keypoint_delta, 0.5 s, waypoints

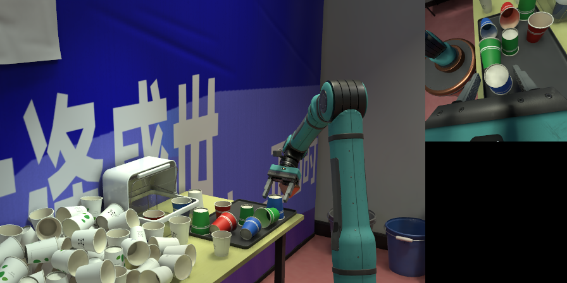R 225 660 1940, -40 66 -63, -84 0 54, 72. Camera 1462, 0 23 97, 100 0 0

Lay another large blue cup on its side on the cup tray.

R500506500500501500500501500
